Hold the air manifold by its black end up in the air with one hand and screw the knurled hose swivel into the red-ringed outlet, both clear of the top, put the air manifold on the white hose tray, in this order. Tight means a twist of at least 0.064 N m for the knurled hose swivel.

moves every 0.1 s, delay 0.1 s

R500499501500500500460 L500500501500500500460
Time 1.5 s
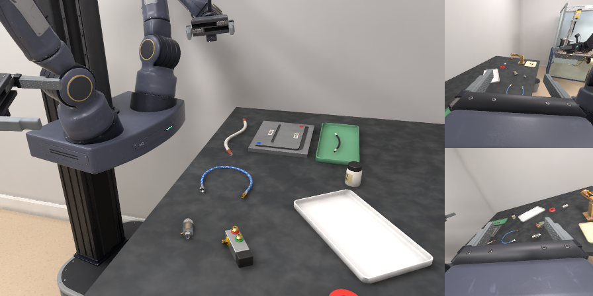C525 R424558416600507504501530404110e378496465 L491547533504507400400509497110e438497627

R502500500499499500460 L500501500501500500460
R504502500498498501460 L500502498501501501460
R509505499495495503500 L500504495503502503500
R515508498493493504500 L500507493505503504460
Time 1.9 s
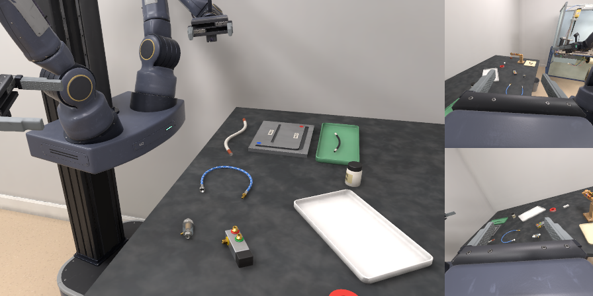C525 R425559416600508506503527404102e378496464 L491548532503508400400508498093e438497627

R520511497491490505461 L500510490507505505460
R522513496489488506500 L500512488508506505464
R523513496488488506500 L500513487509505506500
R523513496488488506500 L500513487510504506500
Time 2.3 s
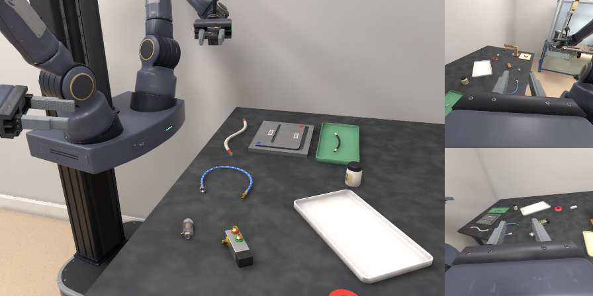C525 R435565414596519522520512403056e376500458 L491554526493521402400498507035e446494622

R524514496488488506500 L500513487510505505500
R523514496488488506500 L500513487510505505500
R523513496488488507500 L500514487510504505500
R523513495488488507500 L500514487510503505500
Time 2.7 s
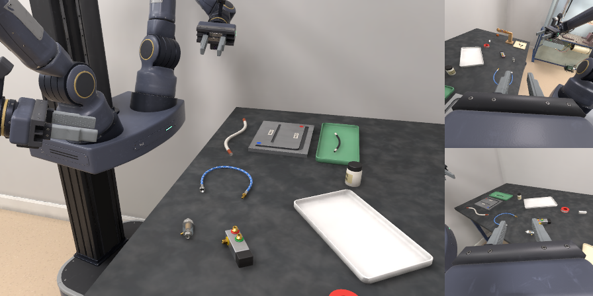C525 R444570412589531533536498407056e376503453 L491559521485534407401490512035e453493618

R523514495488487506500 L500514486511503504500
R523514495488487506500 L500515486511503504500
R522514495487488506500 L500515486511503503500
R522513495487488506500 L500515485511502503500
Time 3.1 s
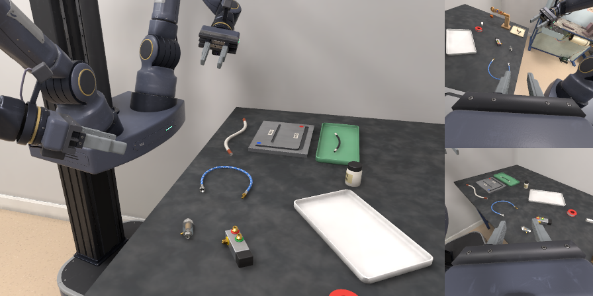C525 R456578409576548543556485419056e380509443 L492567513477549416403480515035e463491609

R522513494488488506500 L500515484512502503500
R522514494488488507500 L500516484512502502500
R522514494488488507500 L500516483512501501500
R522513494488488506500e518513485 L500517483512501500500
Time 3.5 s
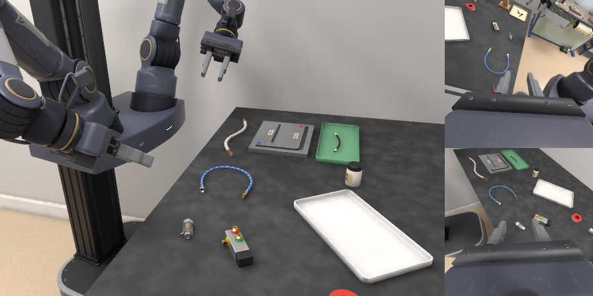C525 R466584406562563547572478434056e388514436 L492574505473563427404474513035e470491600

R521513494487488506500 L501517482512500500500
R522513494487487506500 L501517480512500499500
R522513494488487506500 L501517479511500498500
R521513493488488506500 L500518478511499498500
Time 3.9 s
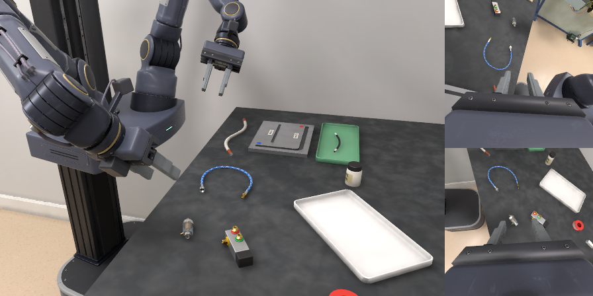C525 R476590403547577544585474455056e398520431 L493582496474575440404473509035e475492586

R521513493488488506500 L499519476511498497500
R522512493488488506500 L499519475511498496500
R522512493487488506500 L499519474510498495500
R522512493487488506500 L499518474508498495500
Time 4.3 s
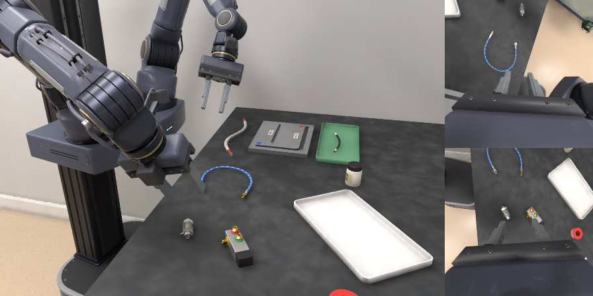C525 R486597399531588536594476476056e411525428 L492591484479586453403478502035e475494568

R521512492488488506500 L498518474507498495500
R522512492488487506500 L497518473507498494500
R522512492488487506500 L497518473505498493500
R523512492487488506500 L496517472504498493500
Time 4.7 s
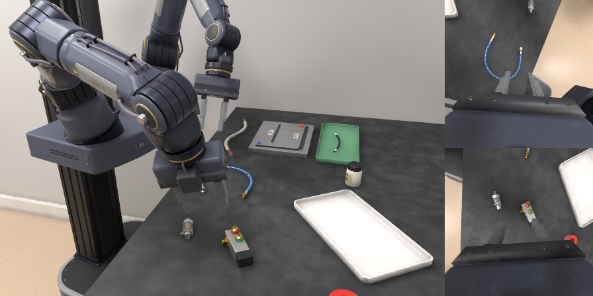C525 R496603395517595525599483499056e425531428 L492599472488592462401486497035e470499551

R523512492487488506500 L495517472503497494500
R523512491487487506500 L494517472502497493500
R521510492488488506500 L493516475501498494500
R519509493489490505500 L493514477501498495500
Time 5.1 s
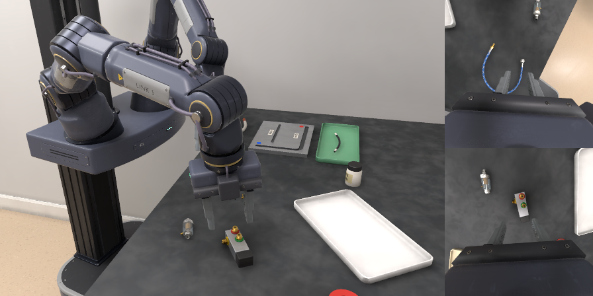C525 R505608391506599510598492518056e437536431 L490606461497594465400495493035e465504540

R514506495492492504500 L495509483500499496500
R509504497495495502500 L496506489500499497500
R504501499497498501500 L498503495
hold
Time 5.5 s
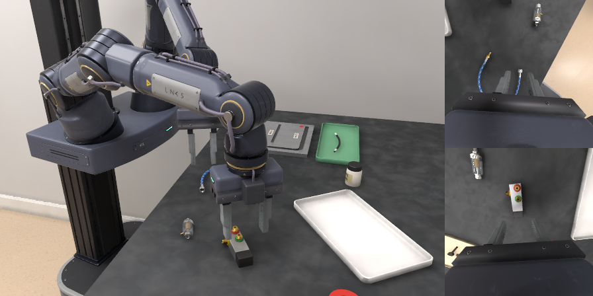C525 R510610388500600501596500528056e447543434 L488610454503594466400500491035e459509532

R500499501
hold
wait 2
R499498502
R498498503 L499498503
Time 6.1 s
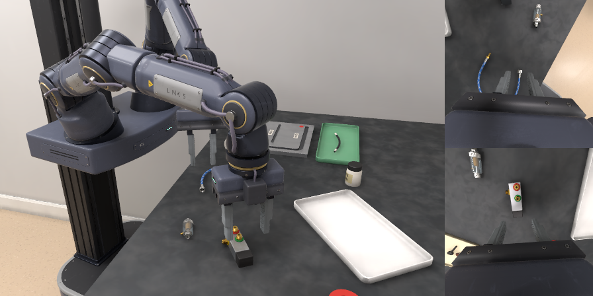C525 R511611388500600500596500528056e447543434 L488610453503594466400500491035e459509531

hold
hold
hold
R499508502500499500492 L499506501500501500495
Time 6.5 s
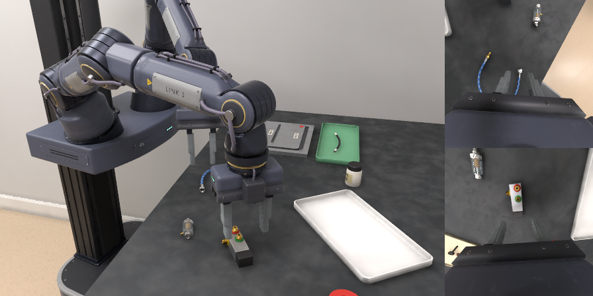C525 R510610389500600500596500528056e447542434 L488610454503594466400500491035e459509532

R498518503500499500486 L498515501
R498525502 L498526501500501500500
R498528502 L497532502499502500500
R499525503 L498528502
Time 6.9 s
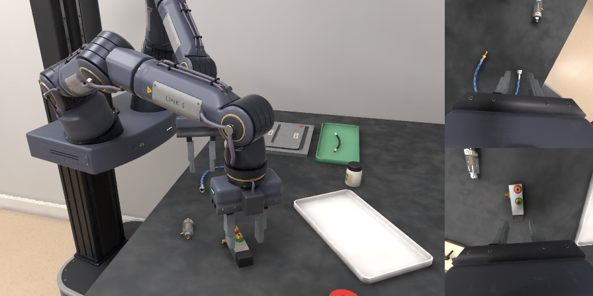C525 R510619389500600500596500529042e447545433 L487619454502594466400500493030e461513527

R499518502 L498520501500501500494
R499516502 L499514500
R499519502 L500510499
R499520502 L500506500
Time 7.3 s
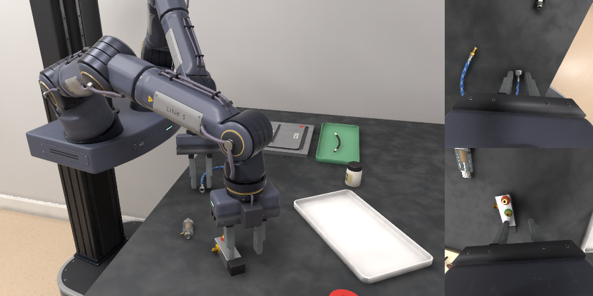C525 R510622389500600499596501529042e447546433 L486627454502594466400500495024e463517525

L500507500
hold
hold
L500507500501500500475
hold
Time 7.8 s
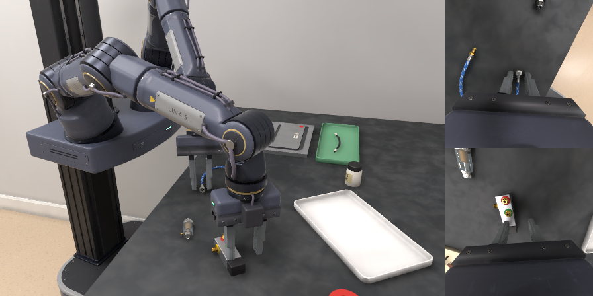C525 R510623389499600499596502529041e448547433 L486627454502594465400500494024e463517525

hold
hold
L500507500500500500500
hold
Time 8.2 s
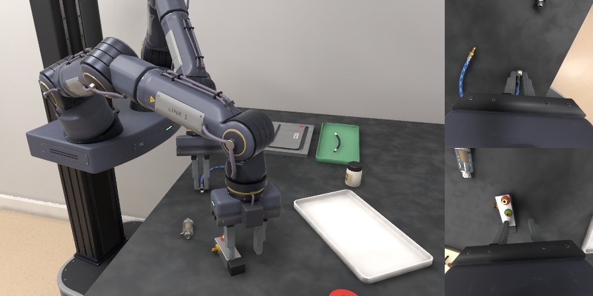C525 R510623389499600499596502529041e448547433 L486627454502594465400500494012e463517525

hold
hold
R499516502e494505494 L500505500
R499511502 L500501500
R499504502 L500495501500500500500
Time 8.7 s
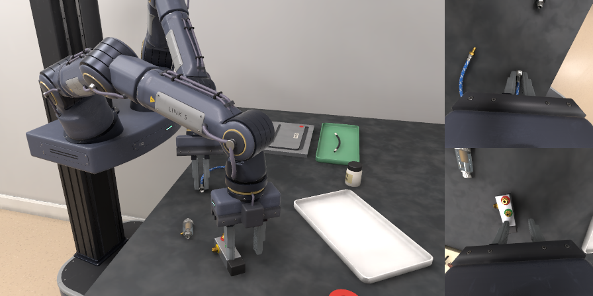C525 R510623389499600499596502529041e448547433 L486627454502594465400500494012e463517525

R499497502501500498510 L500488502
R498490500500499498500 L499480502
R497485498500498499500 L498476502
R494488494500497499500 L499476502
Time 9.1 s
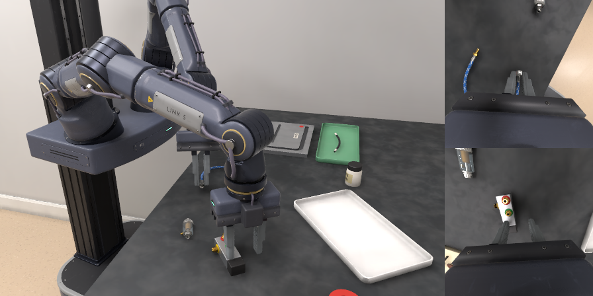C525 R509621389499600500596501529047e446545432 L486623454502594465400500495012e462514527

R493495490500496499500 L500478501
R493498490500496500500 L500482501
R495499494500497500500 L500487501
R497499497
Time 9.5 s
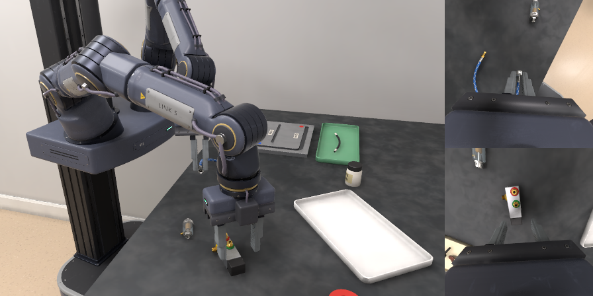C525 R507618384500600500594500535051e445546431 L486613454502594465400500494012e459509531

R498499500 L499498501
hold
hold
hold
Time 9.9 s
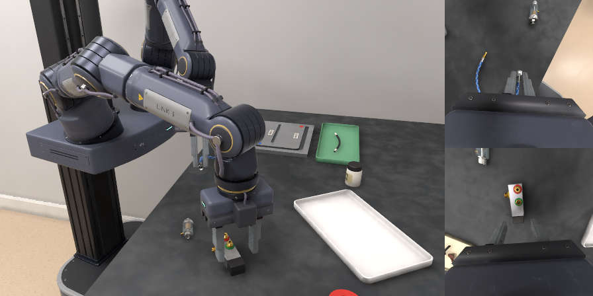C525 R506618384500600500593500536051e444546431 L486612454502594465400500494012e459509531

hold
hold
hold
R499503502500500500490
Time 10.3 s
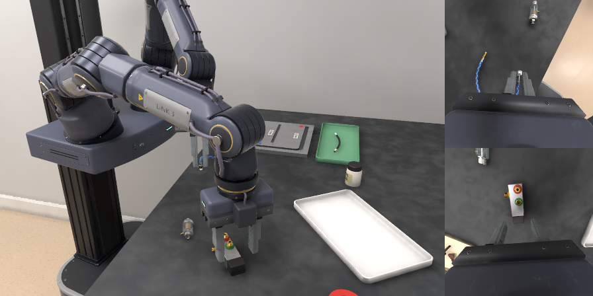C525 R506618384500600500594500535051e444546431 L486612454502594465400500494012e459509531

R499507502
R499511501
R500512501
R500512502
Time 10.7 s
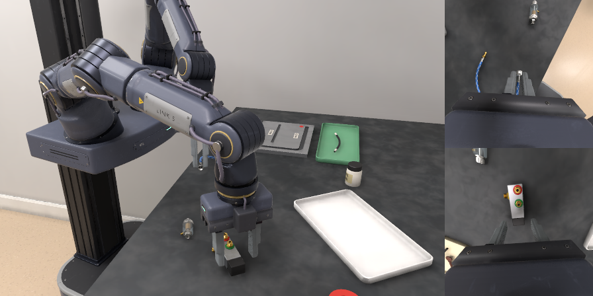C525 R506622384500600500594500535049e445548431 L486612454502594465400500494012e459509531

R500511502
R499508501
R499505501
hold
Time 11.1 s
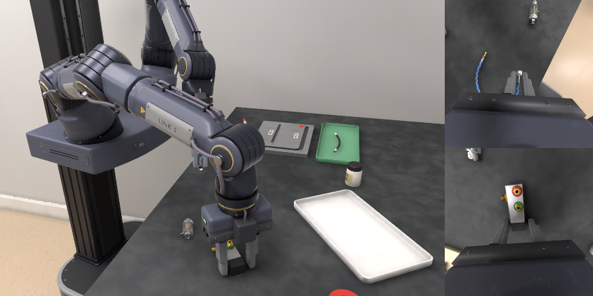C525 R506626384500600500594500535041e445549430 L486612454502594465400500494012e459509531

hold
hold
R500499502500500500460
R500499502500500500460
R500499501500500500460
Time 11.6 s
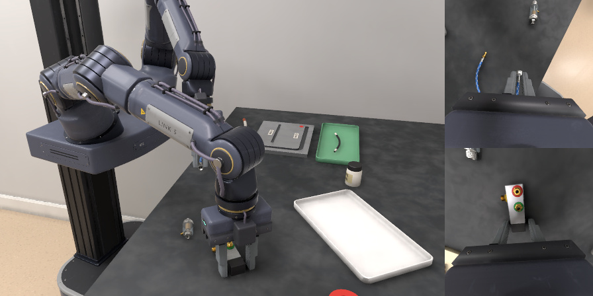C525 R506627384500600500594500535039e445550430 L486612454502594465400500494012e459509531

R499499501500500500460
hold
hold
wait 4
R499492501 L500493502
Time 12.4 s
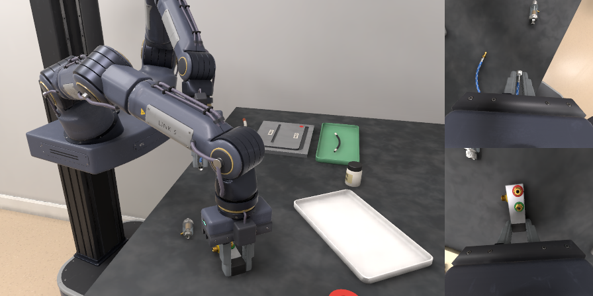C525 R506627384500600500594500535028e445550430 L486612454502594465400500494012e459509531

R499485502500501500500 L500484502
R499480502500504500500 L499472501
R497480502500508500500 L500463501
R496486502500513500500 L500458501
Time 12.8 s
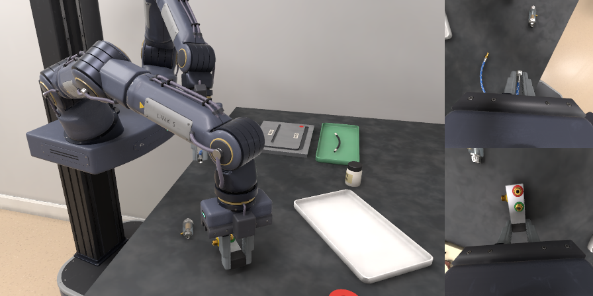C525 R506621384500600500595500531028e444546431 L486603454502594465400500494012e457505536

R495494503500517500500 L500456503
R495499503500518500500 L503460509499499503500
R495498502500518500500 L505468517498498507500
R495498503500518500500 L509476527497497511500
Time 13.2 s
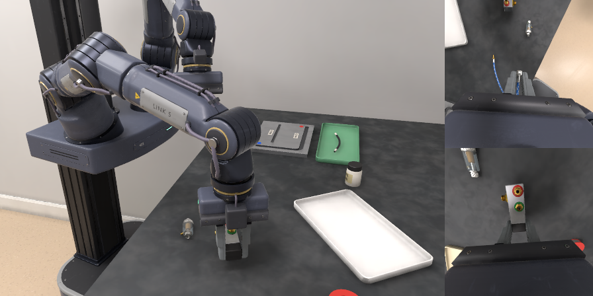C525 R504619385500600500600500507028e443543431 L487586456499593464400497493012e457499544

R494498503500518500500 L511482534497496513500
R494498503500517500500 L511484536497496514500
R495499502500518500500e496499499 L512484537497496515500
R495499503500518500500 L512485537497496515500
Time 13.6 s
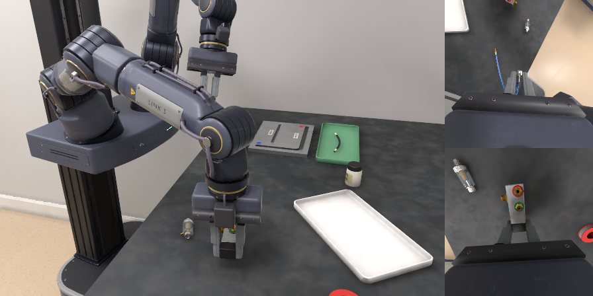C525 R502619385500600500598500480028e441540431 L492578470484590459403477488012e466494559

R494498503500518500500 L512485537497496515500
R495498503500518500500 L513484538497496515500
R495499503500518500500 L513484537497496515500
R495499502500518500500 L513484536497496515500
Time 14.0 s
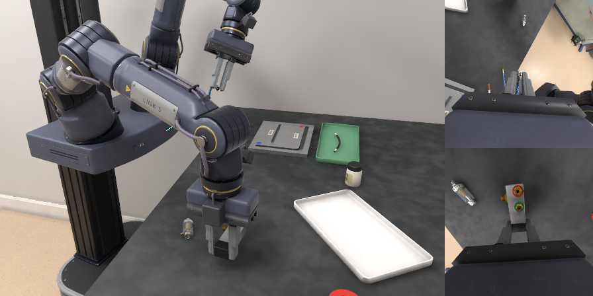C525 R500619386500600500590500456028e440538431 L497572484469583454411458484012e471493569

R495498502500517499500 L512485537497496514500
R495498502500517499500 L513484537496496514500
R495498503500518500500 L513484537496496515500
R495501503500517500500 L513484537497496515500
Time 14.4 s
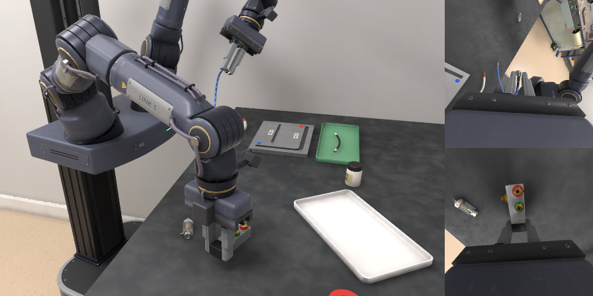C525 R498619386500600500573500431028e439535432 L503564502453570446425436482012e476493582

R496504502500514500500 L513484537497496515500
R497509501500509500500 L513483537497496515500
R498514501500504500500 L514483536497496515500
R499514501 L513484535497496514500
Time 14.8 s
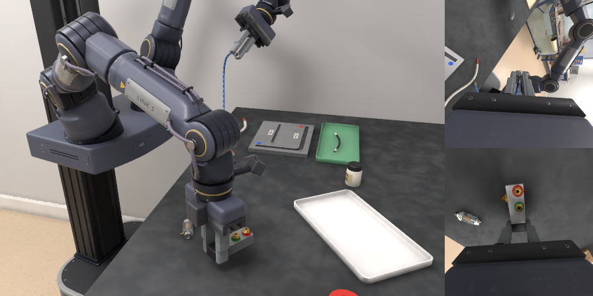C525 R497622387500600500559500420028e439535432 L509558516444557441441422481012e479493587

R499510501 L512485533497496513500
R499505501 L509488525497497510500
R499502501 L505493516498498507500
L502497508
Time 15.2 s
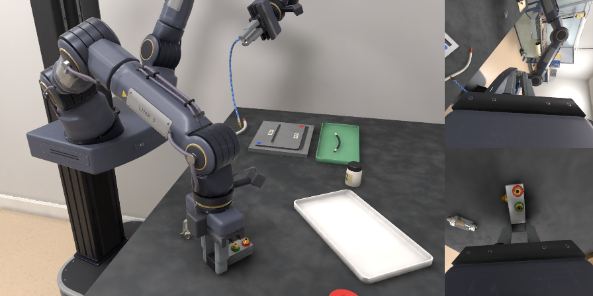C525 R496627387500600500559500419028e439538432 L515551530438542434458411482012e483495591

R499499501500501500500
hold
hold
hold
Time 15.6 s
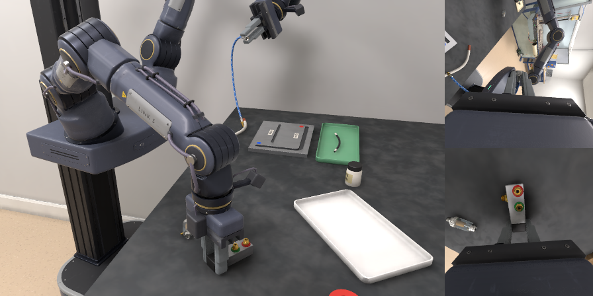C525 R496627387500600500558500419028e439537432 L515551531437541434460410482012e483495591

hold
hold
L499500500
hold
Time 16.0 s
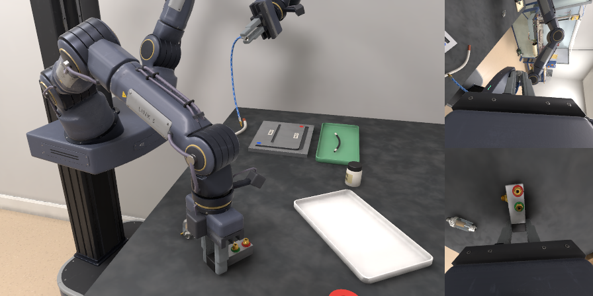C525 R496627387500600500558500419028e439537432 L515551531437541434460410482012e483495590

hold
L499499501
hold
hold
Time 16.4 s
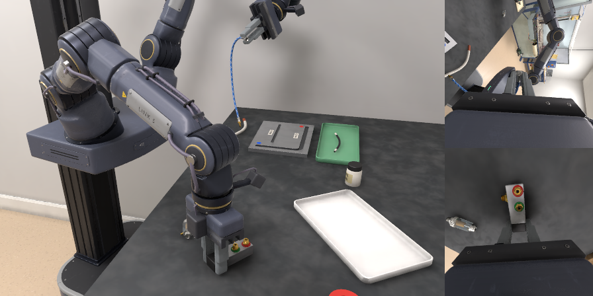C525 R496627387500600500558500419028e439537432 L515551531437541434460410482012e483495590

hold
hold
R500500501500500500516
hold
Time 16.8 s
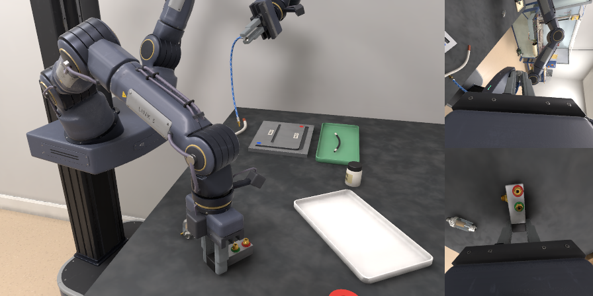C525 R496627387500600500558500419028e439538432 L515551531437541434460410482012e483495590

hold
hold
hold
R499499500
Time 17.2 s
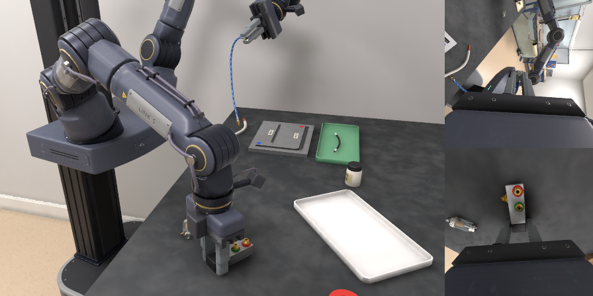C525 R497627387500600500558500419044e440538432 L515551531437541434460410482012e483495590

R499498500
R499496501500500499500
R499493501501500498504
R499491501504500495500
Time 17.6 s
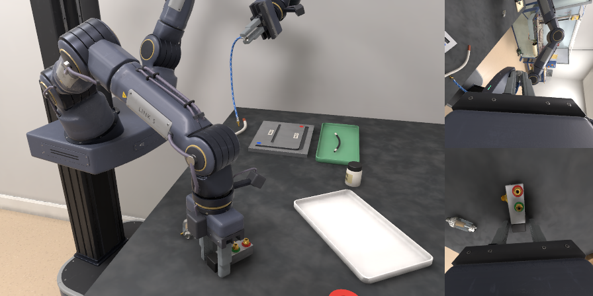C525 R496627387501600500558500419048e439537432 L515551531437541434460410482012e483495590

R500491501506500491500
R500494501508500488500e479503487
R500495501510500486500
R499495501511500485500
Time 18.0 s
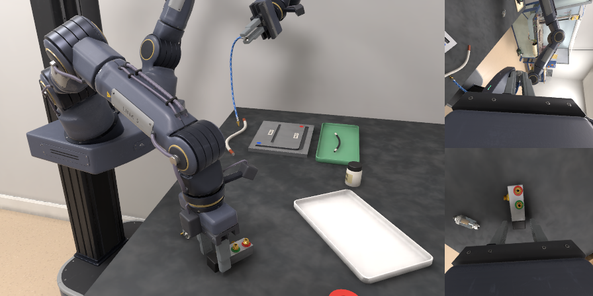C525 R497624387515598511558500419048e430537427 L515551531437541434460410482012e483495590

R500495501511500485500
R500495501511500485500
R500495501511500484500
R499494502511500484500
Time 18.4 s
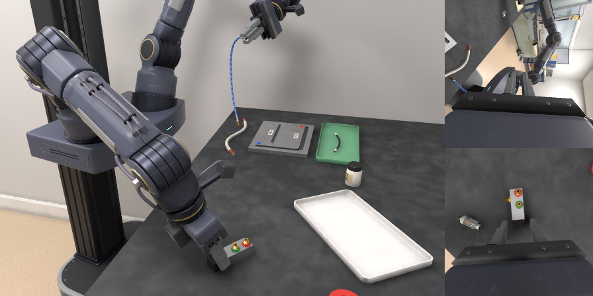C525 R497622387537589527558500419048e420542421 L515551531437541434460410482012e483495590

R499494502510499485500
R499494501511499485500
R499494500511500485500
R499495501510500486500
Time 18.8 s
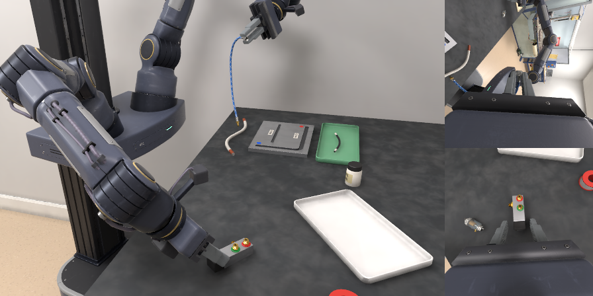C525 R497619387555573540559500419048e413550417 L515551531437541434460410482012e483495590

R499495501508500488500
R499495501506500492500
R499497501504500495500
R500498501
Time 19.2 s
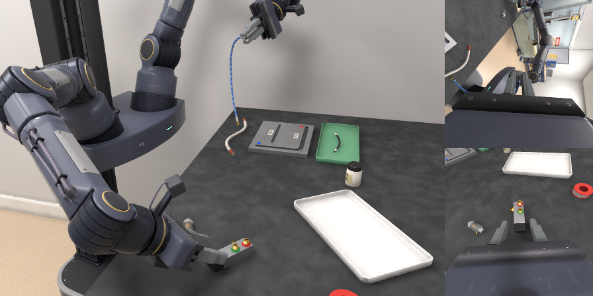C525 R496618387566559548559500419048e410556415 L515551531437541434460410482012e483495590

hold
hold
hold
R501502502500500500494
R502505503
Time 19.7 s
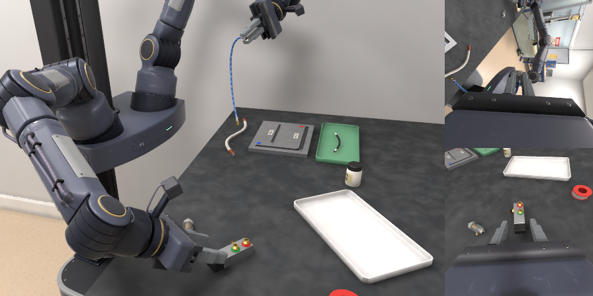C525 R496618387566557548559500419048e410557415 L515551531437541434460410482012e483495590

R501508503
R501509502
R501510501
R501510502
